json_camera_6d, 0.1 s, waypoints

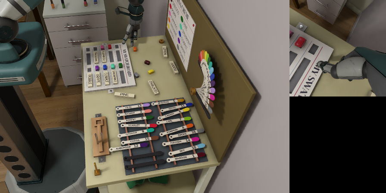R -60 -270 1297, -5 98 20, 4 -19 98, 0, tips 63 42 115, 21 62 126, 5 40 64. Base. Camera 1633, 2 -67 -75
{"arm": {"position": [-0.060, -0.270, 1.297], "rotation": [-0.998, -0.053, 0.027, 0.037, -0.194, 0.980], "gripper": 0.000, "thumb": [0.063, 0.042, 0.115], "index": [0.021, 0.062, 0.126], "middle": [0.005, 0.040, 0.064]}, "base": [0.000, 0.000, 0.000]}

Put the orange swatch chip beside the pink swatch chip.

{"arm": {"position": [-0.037, -0.289, 1.309], "rotation": [-0.999, -0.050, 0.017, 0.027, -0.190, 0.981], "gripper": 0.000, "thumb": [0.063, 0.042, 0.114], "index": [0.021, 0.062, 0.126], "middle": [0.005, 0.040, 0.064]}, "base": [0.000, 0.000, 0.000]}
